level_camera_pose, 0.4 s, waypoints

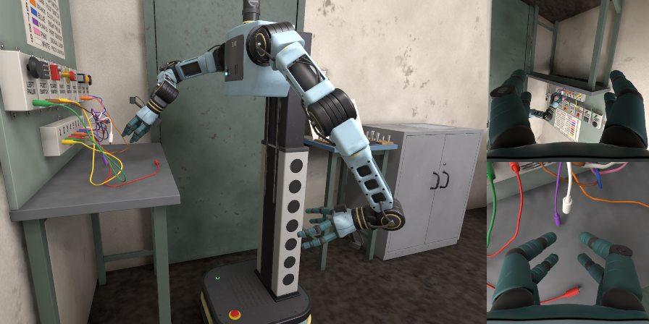R -431 167 1068, -64 76 -6, -3 5 100, 30, tips 18 -23 131, 19 23 131, -19 23 131, -19 -23 131. L 200 378 753, -84 39 38, -36 12 -92, 112, tips 19 66 131, 19 -66 131, -19 -66 131, -19 66 131. Base. Camera 1101, 1 24 97, 100 -2 0
R392542517436576494497505600030t500500500i500500500m500500500r500500500 L550594438416539538464512408112t500500500i500500500m500500500r500500500 B500500500

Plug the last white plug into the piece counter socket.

R391543518436576494492500600030i500499500 L550594438416539538463512408112
